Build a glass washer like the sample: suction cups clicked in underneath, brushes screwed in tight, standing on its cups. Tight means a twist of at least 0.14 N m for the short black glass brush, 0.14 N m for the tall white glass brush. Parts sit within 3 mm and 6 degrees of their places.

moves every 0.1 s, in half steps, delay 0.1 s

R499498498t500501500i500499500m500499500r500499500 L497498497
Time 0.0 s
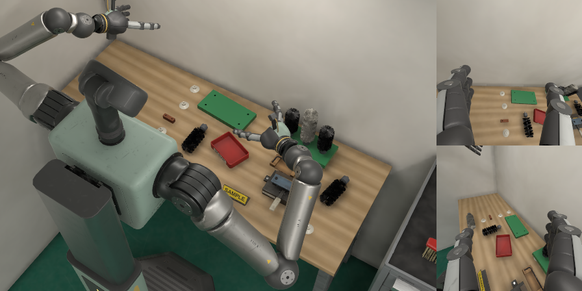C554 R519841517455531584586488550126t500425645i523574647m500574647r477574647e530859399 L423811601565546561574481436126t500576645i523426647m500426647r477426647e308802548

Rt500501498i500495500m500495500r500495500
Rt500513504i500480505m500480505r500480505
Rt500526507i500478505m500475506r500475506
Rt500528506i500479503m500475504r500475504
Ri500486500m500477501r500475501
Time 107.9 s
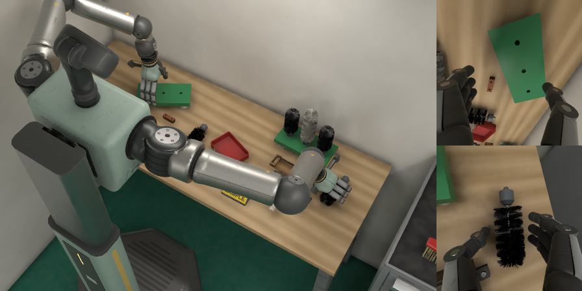C554 R587915498548586514569472433067t500457645i523542647m500542647r477542647e534807428 L428898600507600500546497589121t500570644i523432646m500432647r477432646e358792610

L540488433502578490500
L542496431504576489500
L542504431505576488500
L543512430507576489500e553502492
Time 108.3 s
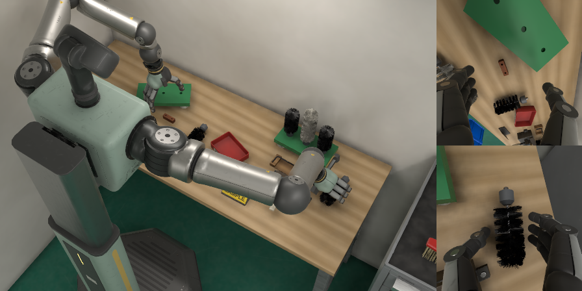C554 R587915498548587514569472433067t500457645i523542647m500542647r477542647e534807428 L437895586514599496587490548121t500570644i523432646m500432647r477432646e365789609

L544518427507574489500e561504489
L545522426505572488500e559512487
L545526426505570488500e564518483
L547526428507566489500
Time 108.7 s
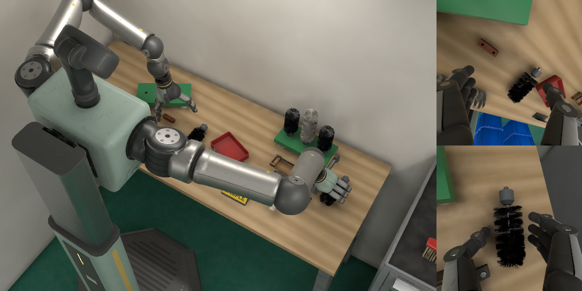C554 R587915498548587514569472433067t500457645i523542647m500542647r477542647e534808428 L448899570519598491598481493121t500570644i523432646m500432647r477432646e377790607

L543522430507560489500
L531514446505544491500
L520504465502528493500
L507500484500512497500
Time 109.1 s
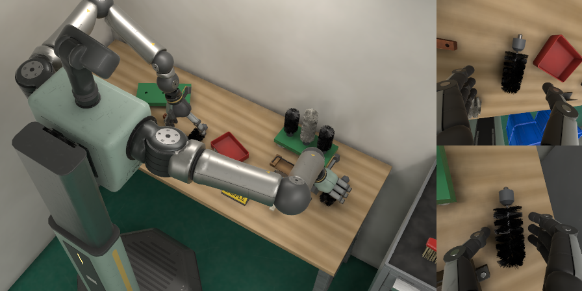C554 R587915498548587514569472433067t500457645i523542647m500542647r477542647e534807428 L457904555521597487584475452121t500570644i523432646m500432647r477432646e390793603

hold
L497498500
hold
hold
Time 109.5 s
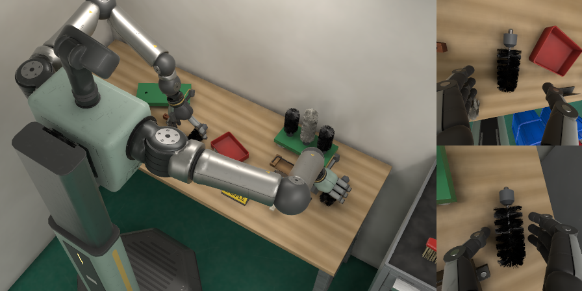C554 R587915498548586514569472433067t500457645i523542647m500542647r477542647e534807428 L458904553522597486581474448121t500570644i523432646m500432647r477432646e392794602

hold
L497500500
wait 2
Rt500501500i500499500m500499500r500499500 L487480506
Rt500504500i500496500m500496500r500496500 L478460511
Rt500508500i500492500m500492500r500492500 L468438518
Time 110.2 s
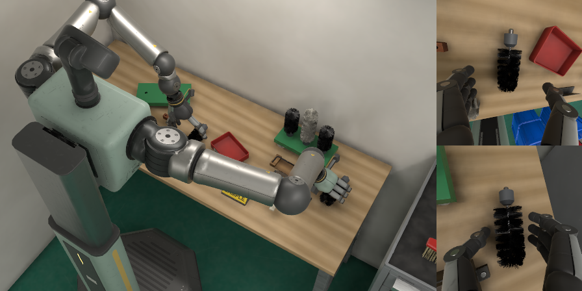C554 R587915498548587514569472433067t500457645i523542647m500542647r477542647e534807428 L458903554522597486581474448121t500570644i523432646m500432647r477432646e391793603

Rt500511500i500490500m500490500r500490500 L461424522498500501500
Rt500512500i500489500m500489500r500489500 L458418524e441438510
Rt500502500i500499500m500499500r500499500 L458418524e440438506
Rt500508498i500496499m500496499r500496499 L459416523e436446504
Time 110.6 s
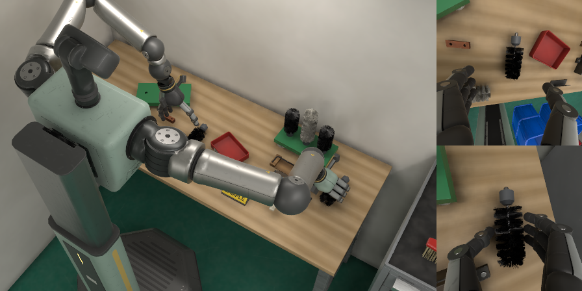C554 R587915498548586514569472433049t500466645i523532647m500532647r477532647e534807428 L450888558522597485581474448121t500570644i523432646m500432647r477432646e379782605

R497494500t500515496i500493498m500492498r500493498 L461422522500500500500e438454500
R488472505t500521494i500489498m500488498r500489498 L467438517e448460497
R476446515501502502500i500491498m500488498r500489498 L478460511500502500500
R455428530505512512500t500521494i500490498m500486498r500487498 L488480505
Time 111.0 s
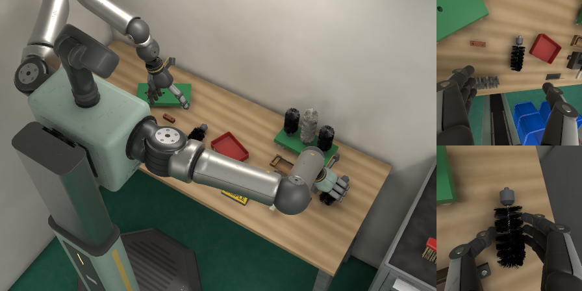C554 R586913498548587514569472433045t500469644i523529646m500531646r477531646e534807427 L443872563522596486581474448121t500570644i523432646m500432647r477432646e366771605

R435424541506524523500 L496494501500500500500
R423428551509532529500
R415434555510534534500m500487497
R414442556510534534500 L497498500
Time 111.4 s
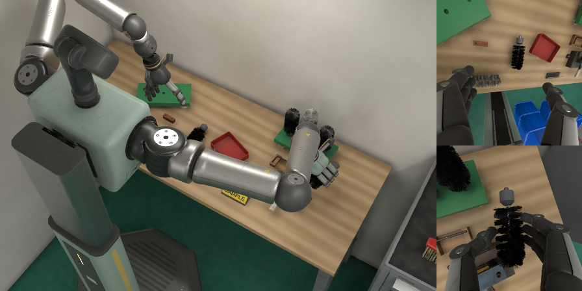C554 R574898506537592512561485422044t500469644i523528646m500531647r477530647e535804429 L441869564522597486581474447121t500570644i523432646m500432647r477432646e364770605

R411448556508536535500e517486551
R408454558509536536500e514484548
R409458560511536535500
R406462559510536534500
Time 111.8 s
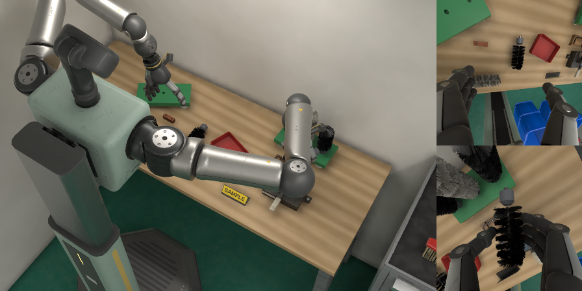C554 R555887518516598513540505409044t500469644i523528646m500531647r477530647e538801438 L441869564522597486581474447121t500570644i523432646m500432647r477432646e364769605

R408466561510534534500
R406470562511534535500
R406472562511534535500
R405474564511534535500
